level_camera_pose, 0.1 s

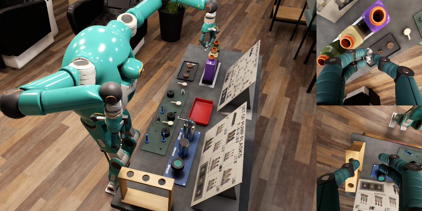R -147 774 629, 0 100 0, 5 0 100, 36, tips 0 -27 145, 12 26 147, -12 26 147. L 294 835 1430, 2 100 1, -85 2 -53, 10, tips 0 14 145, 12 -14 146, -12 -12 146. Base. Camera 1866, 0 69 73, 100 0 0
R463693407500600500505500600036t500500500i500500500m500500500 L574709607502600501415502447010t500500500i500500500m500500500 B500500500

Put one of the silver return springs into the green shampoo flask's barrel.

L581704617503600502417503444000t500497498i500504499m500502499
